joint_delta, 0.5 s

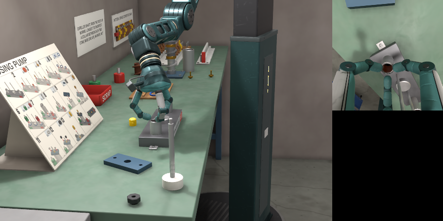R joints -93 40 50 33 -63 126, -4 556 70, -3 0 -100, 75 -66 -3, 27, tips 0 -22 136, 19 11 136, -19 11 136. Torso joints 737. Base. Camera -621 1630 477, 46 -84 -29, -88 -47 -3

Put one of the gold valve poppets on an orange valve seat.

R490499538477470530494t500503500i498499500m502499500 B500500500
